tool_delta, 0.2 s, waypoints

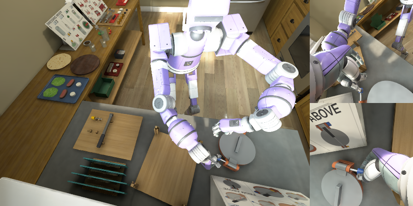R 283 851 190, 81 46 37, -28 85 -45, 7, tips 15 32 124, 15 63 125, 6 45 62, -10 43 55. L 293 732 294, -3 100 -4, 96 2 -27, 31, tips 15 -24 124, 21 -70 125, 4 -70 126, -12 -70 122. Base. Camera 1654, -6 83 55, 100 7 0

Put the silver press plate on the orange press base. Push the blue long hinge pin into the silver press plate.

R514499508499500499493t501517494i503483494m500500500r500500500 L500500500500500500501t500500500m500500500r500500500 B500500500
